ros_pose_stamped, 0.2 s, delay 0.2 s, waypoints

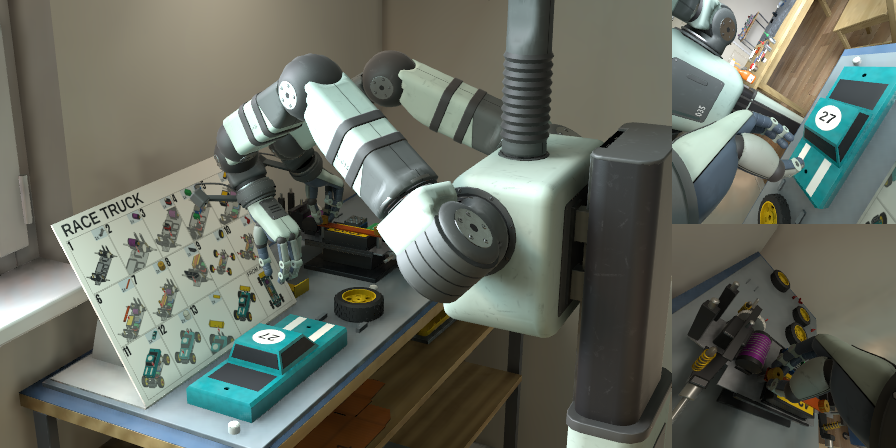R 554 -303 110, -1 0 -100, -27 -96 0, 11, tips 11 26 104, 20 50 106, 5 49 105, -8 36 47. L 434 53 150, 0 -1 -100, 97 -25 1, 24, tips 13 -21 104, 20 -57 106, 5 -57 106, -9 -34 55. Base. Camera -377 1283 772, 46 -82 -35, -87 -49 -1
right_pose: {position: {x: 0.5536, y: -0.3026, z: 0.1096}, orientation: {x: 0.990, y: -0.138, z: -0.007, w: 0.001}}
right_gripper: {position: 0.0106}
right_thumb: {thumb_x: 0.0109, thumb_y: 0.0263, thumb_z: 0.1042}
right_index: {index_x: 0.0197, index_y: 0.0498, index_z: 0.1056}
right_middle: {middle_x: 0.0053, middle_y: 0.0492, middle_z: 0.1046}
right_ring: {ring_x: -0.0081, ring_y: 0.0359, ring_z: 0.0471}
left_pose: {position: {x: 0.4338, y: 0.0533, z: 0.1500}, orientation: {x: 0.789, y: 0.614, z: -0.004, w: 0.007}}
left_gripper: {position: 0.0238}
left_thumb: {thumb_x: 0.0126, thumb_y: -0.0210, thumb_z: 0.1042}
left_index: {index_x: 0.0196, index_y: -0.0575, index_z: 0.1056}
left_middle: {middle_x: 0.0052, middle_y: -0.0575, middle_z: 0.1056}
left_ring: {ring_x: -0.0087, ring_y: -0.0341, ring_z: 0.0553}
base: {forward: 0.0000, left: 0.0000, turn_left: 0.000}

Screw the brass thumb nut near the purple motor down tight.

right_pose: {position: {x: 0.5552, y: -0.3014, z: 0.1096}, orientation: {x: 0.939, y: -0.344, z: -0.007, w: -0.003}}
right_gripper: {position: 0.0000}
right_thumb: {thumb_x: 0.0169, thumb_y: 0.0433, thumb_z: 0.0992}
right_index: {index_x: 0.0185, index_y: 0.0423, index_z: 0.1031}
right_middle: {middle_x: 0.0052, middle_y: 0.0443, middle_z: 0.1022}
right_ring: {ring_x: -0.0081, ring_y: 0.0352, ring_z: 0.0478}
left_pose: {position: {x: 0.4330, y: 0.0530, z: 0.1504}, orientation: {x: 0.788, y: 0.616, z: -0.003, w: 0.006}}
left_gripper: {position: 0.0248}
left_thumb: {thumb_x: 0.0132, thumb_y: -0.0211, thumb_z: 0.1042}
left_index: {index_x: 0.0196, index_y: -0.0580, index_z: 0.1055}
left_middle: {middle_x: 0.0052, middle_y: -0.0583, middle_z: 0.1047}
left_ring: {ring_x: -0.0087, ring_y: -0.0341, ring_z: 0.0554}
